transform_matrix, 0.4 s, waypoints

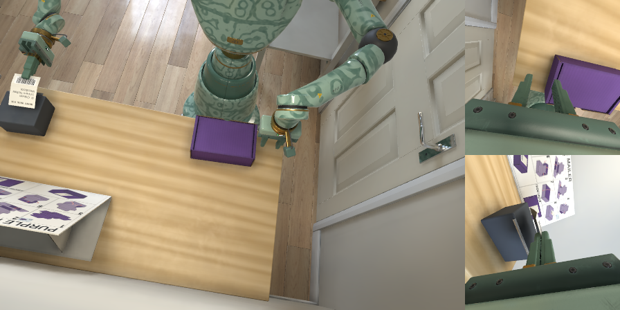R 491 -599 121, 99 4 -9, 9 1 100, 0. L 558 172 141, 1 -1 -100, 7 -100 1, 36. Base. Camera 966 18 948, -39 5 -92, -16 98 13
right matrix: -0.039 0.094 0.995 0.491 0.999 0.008 0.039 -0.599 -0.004 0.996 -0.094 0.121; gripper: 0.000
left matrix: 0.998 0.065 0.010 0.558 0.066 -0.998 -0.010 0.172 0.010 0.011 -1.000 0.141; gripper: 0.036
base: 0.000 0.000 0.000

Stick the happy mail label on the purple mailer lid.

right matrix: -0.054 0.129 0.990 0.518 0.999 0.010 0.053 -0.462 -0.003 0.992 -0.130 0.131
left matrix: 0.998 0.065 0.011 0.559 0.065 -0.998 -0.010 0.172 0.010 0.011 -1.000 0.140
